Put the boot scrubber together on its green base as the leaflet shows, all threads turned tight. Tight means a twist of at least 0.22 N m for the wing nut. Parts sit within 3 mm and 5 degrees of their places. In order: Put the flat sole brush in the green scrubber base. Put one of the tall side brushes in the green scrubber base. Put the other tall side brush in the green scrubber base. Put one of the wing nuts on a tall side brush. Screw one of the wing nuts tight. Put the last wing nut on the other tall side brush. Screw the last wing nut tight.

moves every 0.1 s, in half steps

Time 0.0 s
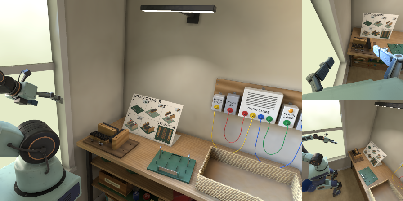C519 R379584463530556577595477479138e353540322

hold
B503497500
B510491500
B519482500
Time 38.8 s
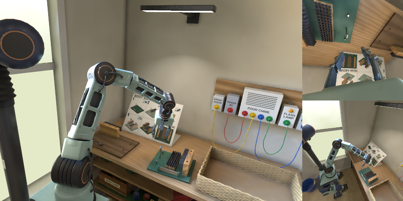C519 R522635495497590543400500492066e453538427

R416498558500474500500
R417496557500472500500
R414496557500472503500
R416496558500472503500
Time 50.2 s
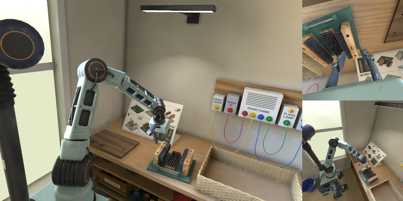C519 R524640484518592536410501543055e445535422

R413480526487508507500e436498500
R401498532488506506500
R397504531491506505500
R400506530491506505500
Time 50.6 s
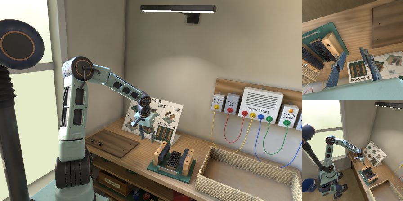C519 R503640490516595528412501548054e432534421

R400508530491506505500e447508506
R398512532491506505500e443512511
R401512532491506505500e448516515
R400510530489506507500e450518514
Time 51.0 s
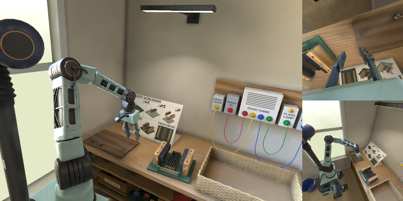C519 R480642497514597520415501552054e419537423

R401510532491506508500e455520515
R400510530491506508500e456522517
R401510532491506508500e459524516
R401512532491506508500e462526516
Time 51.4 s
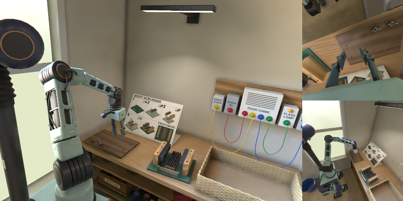C519 R458644504509599512417501556054e409541426

R401514532492506507500e462526516
R401518532492506507500e462528519
R405524530491506508500e466532524
R419536525490506510500e475538531
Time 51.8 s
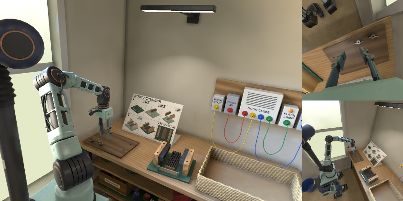C519 R436649510504600505420501560055e400548430

R441542517490506510500
R468542508494506508500
R490534503498504503500
R500518500
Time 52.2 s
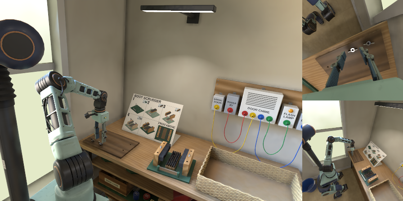C519 R430657512501600500422501563055e398555436

hold
hold
R502500501
hold
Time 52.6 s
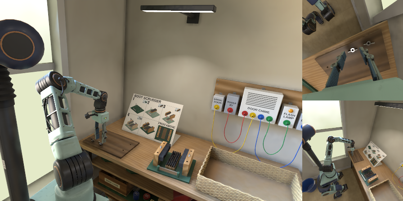C519 R430657512501600500422500563055e398555436

hold
hold
R502508501499494502500
R502516501499490502500
R502526501500492500500
